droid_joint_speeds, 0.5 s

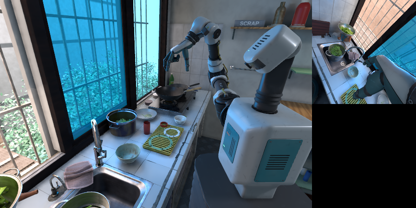R joints 71 103 125 124 -107 35, 205 -379 645, 2 6 -100, 100 9 2, 88, tips 15 -3 125, 24 98 126, 6 101 126, -10 40 65, -21 39 59. Torso joints 432. Base. Camera 327 447 819, -2 -91 -41, -100 2 2

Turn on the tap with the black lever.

[-0.45, -0.17, -0.15, -0.18, 0.04, -0.15, 0.25, 0.000, 0.014, 0.001, -0.001, -0.005, 0.000, 0.000, -0.013, -0.001, 0.000, 0.000, 0.000, 0.000, 0.000, -0.002, 0.002, 0.000, 0.000, 0.000]
